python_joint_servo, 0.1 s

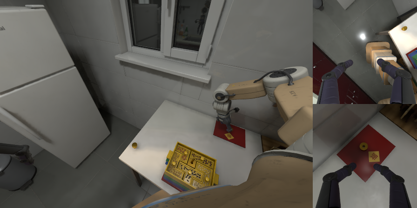R joints 85 63 -125 82 -68 -20 -51, 280 -625 886, -14 -46 -88, -96 26 1, 42, tips 0 -29 146, 0 29 147. L joints 130 38 -108 116 -83 31 -104, 341 264 1166, 0 0 -100, 0 -100 0, 59, tips 0 38 146, 0 -38 146. Torso joints 606. Base. Head -26 43. Camera 91 -37 1480, 66 -32 -68, -44 -90 0
right.servo_j([1.482, 1.093, -2.188, 1.431, -1.181, -0.344, -0.889])
right.gripper.move(0.042)
right.move_thumb(0.000, -0.029, 0.146)
right.move_index(0.000, 0.029, 0.147)
left.servo_j([2.261, 0.658, -1.877, 2.028, -1.455, 0.533, -1.823])
left.gripper.move(0.059)
left.move_thumb(0.000, 0.038, 0.146)
left.move_index(0.000, -0.038, 0.146)
torso.move(0.606)
base.move(0.000, 0.000, 0.000)
head.move(-0.450, 0.750)

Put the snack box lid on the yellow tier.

right.servo_j([1.356, 1.097, -2.116, 1.135, -1.085, -0.195, -0.993])
right.move_index(0.000, 0.029, 0.146)
left.servo_j([2.260, 0.657, -1.878, 2.028, -1.455, 0.532, -1.824])
left.gripper.move(0.060)
left.move_thumb(0.000, 0.039, 0.146)
left.move_index(0.000, -0.038, 0.147)
